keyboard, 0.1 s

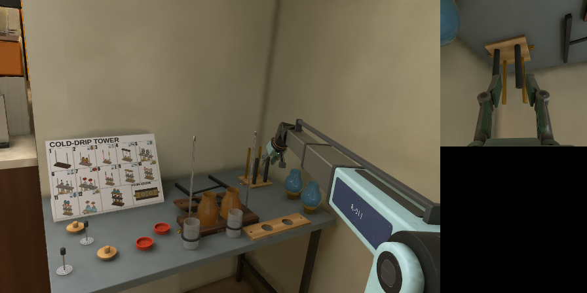R 265 504 1356, -16 80 58, -96 0 -26, 39. Camera 1433, 3 32 95, 100 -9 0

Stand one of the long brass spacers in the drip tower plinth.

> r4 w22 i1 e1
